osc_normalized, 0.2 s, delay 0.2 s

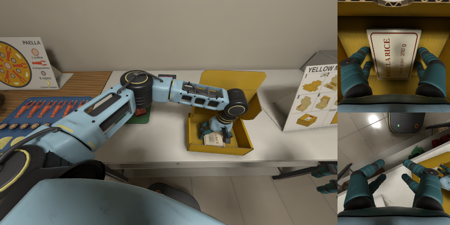R 299 -359 155, 0 24 -97, 0 97 24, 36, tips 19 -26 131, 19 26 131, -19 26 131, -19 -26 131. L 426 -84 22, 0 0 -100, -27 96 0, 102, tips 18 59 131, 19 -59 131, -19 -59 131, -19 59 131. Base. Head 20 52. Camera 123 24 503, 58 22 -78, 35 -94 0

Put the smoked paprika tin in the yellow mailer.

[0.000, 0.000, 0.000, 0.000, 0.000, 0.000, 0.34, 0.000, 0.000, 0.000, 0.000, 0.000, 0.000, 0.000, 0.000, 0.000, 0.000, 0.000, 0.000, -0.012, -0.001, 0.236, 0.000, 0.000, 0.000, -0.83, 0.000, 0.000, 0.000, 0.000, 0.000, 0.000, 0.000, 0.000, 0.000, 0.000, 0.000, 0.000, 0.000, 0.000, 0.000, 0.000, 0.000]
